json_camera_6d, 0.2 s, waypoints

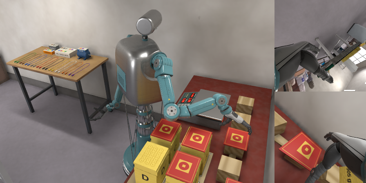R 577 230 1361, 6 86 51, 87 20 -45, 96, tips 15 -37 106, 21 130 107, 4 130 108. L -381 192 1954, -88 -9 -48, 29 -88 -37, 96, tips 15 12 123, 21 -106 124, 4 -106 125. Base. Camera 1933, -7 -84 -54
{"right": {"position": [0.577, 0.230, 1.361], "rotation": [0.487, -0.471, 0.736, 0.872, 0.203, -0.446], "gripper": 0.096, "thumb": [0.015, -0.037, 0.106], "index": [0.021, 0.130, 0.107], "middle": [0.004, 0.130, 0.108]}, "left": {"position": [-0.381, 0.192, 1.954], "rotation": [0.386, 0.461, -0.799, 0.291, -0.883, -0.369], "gripper": 0.096, "thumb": [0.015, 0.012, 0.123], "index": [0.021, -0.106, 0.124], "middle": [0.004, -0.106, 0.125]}, "base": [0.000, 0.000, 0.000]}

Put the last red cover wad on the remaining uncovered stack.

{"right": {"position": [0.606, 0.252, 1.390], "rotation": [0.484, -0.477, 0.734, 0.873, 0.197, -0.447], "gripper": 0.096, "thumb": [0.015, -0.037, 0.105], "index": [0.021, 0.130, 0.106], "middle": [0.004, 0.130, 0.108]}, "left": {"position": [-0.381, 0.192, 1.954], "rotation": [0.386, 0.461, -0.799, 0.291, -0.883, -0.369], "gripper": 0.096, "thumb": [0.015, 0.012, 0.123], "index": [0.021, -0.106, 0.124], "middle": [0.004, -0.106, 0.125]}, "base": [0.000, 0.000, 0.000]}
